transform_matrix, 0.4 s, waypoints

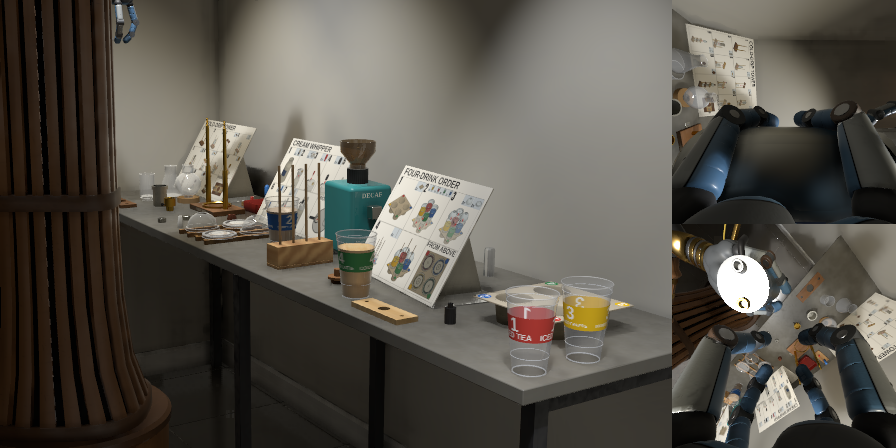R 559 -70 584, 0 1 -100, 46 -89 -1, 58, tips 0 -38 179, 41 0 179, 0 40 179, -39 0 179. L 572 -5 418, 71 -71 4, 48 52 71, 39, tips 0 33 175, 25 2 173, -3 -26 173, -25 -2 172. Base. Camera -2729 -662 604, 98 -4 -19, -4 -100 1
right matrix: 0.890 0.457 0.001 0.559 0.457 -0.890 0.007 -0.070 0.004 -0.006 -1.000 0.584; gripper: 0.058; thumb: 0.000 -0.038 0.179; index: 0.041 0.000 0.179; middle: 0.000 0.040 0.179; ring: -0.039 0.000 0.179
left matrix: 0.518 0.482 0.706 0.572 0.480 0.520 -0.707 -0.005 -0.708 0.706 0.038 0.418; gripper: 0.039; thumb: 0.000 0.033 0.175; index: 0.025 0.002 0.173; middle: -0.003 -0.026 0.173; ring: -0.025 -0.002 0.172
base: 0.000 0.000 0.000

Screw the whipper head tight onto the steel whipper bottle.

right matrix: 0.802 0.598 -0.002 0.585 0.598 -0.802 -0.003 -0.164 -0.004 0.001 -1.000 0.554; gripper: 0.027; thumb: 0.000 -0.023 0.179; index: 0.023 0.000 0.179; middle: 0.000 0.025 0.179; ring: -0.025 0.000 0.179
left matrix: 0.514 0.486 0.707 0.572 0.484 0.516 -0.706 -0.004 -0.708 0.705 0.030 0.419; gripper: 0.024; thumb: -0.001 0.007 0.161; index: 0.008 -0.016 0.165; middle: 0.017 -0.008 0.164; ring: -0.010 0.018 0.165
